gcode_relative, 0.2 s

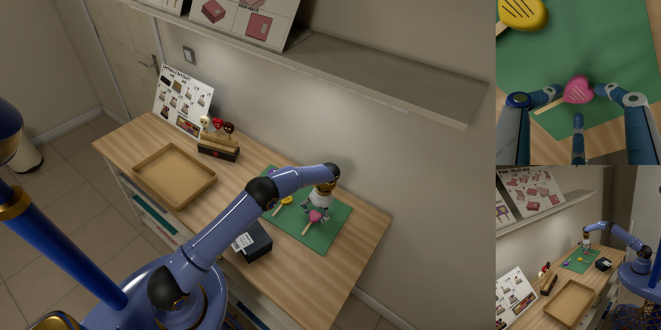R 667 -107 50, 1 0 -100, 56 -83 0, 57, tips 0 -37 147, 32 18 147, -31 18 147. Base. Camera 12 -321 1026, 50 46 -74, 67 -74 -1

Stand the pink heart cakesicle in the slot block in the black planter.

G91 G1 X0.2 Y-0.6 Z-1.5
